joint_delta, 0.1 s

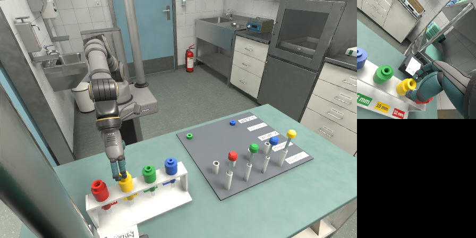R joints 16 43 16 60 -20 42 16, 675 -70 184, 1 2 -100, 98 -22 0, 32, tips 12 16 104, 18 61 105, 3 61 106. Torso joints 573. Base. Camera 1063 -58 595, -76 31 -58, 40 92 -3

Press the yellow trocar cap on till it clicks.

R518460509565515476501501t500500500i500500500m500501500 B500500500
